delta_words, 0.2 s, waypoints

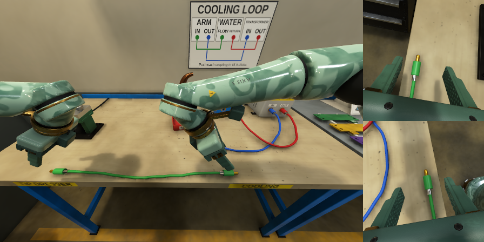R 123 278 225, 60 80 1, 1 1 -100, 64. L -387 279 236, -60 80 2, 5 1 100, 64. Base. Head 0 35. Camera 376, 0 58 81, 100 0 0

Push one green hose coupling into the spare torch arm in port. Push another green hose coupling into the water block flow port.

R right 5 down 10 ccw 1 close 14 L down 10 close 14 B500500500 E500500
